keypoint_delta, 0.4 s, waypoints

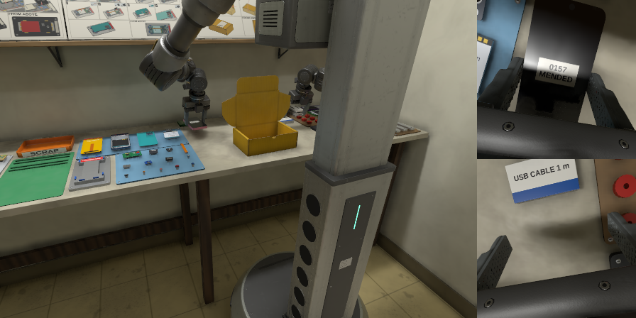R 277 395 1323, -14 94 31, 91 0 41, 106. L -194 404 1219, -16 94 30, 89 0 46, 69. Base. Camera 463, 0 44 90, 100 -1 0

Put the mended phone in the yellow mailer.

R500500500 L514466376531500474531499547
